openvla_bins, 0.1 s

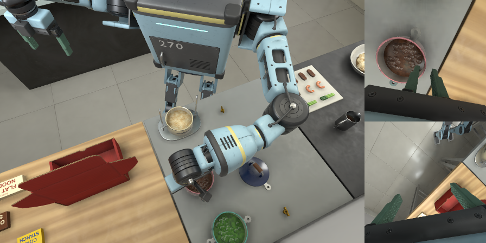R -411 -231 673, 1 48 88, 97 21 -12, 110. L 7 212 734, 0 47 88, -86 45 -24, 26. Base. Camera 817, -1 -48 -88

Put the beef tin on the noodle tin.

128 128 128 128 128 128 255 128 131 134 128 128 128 59 128 128 128
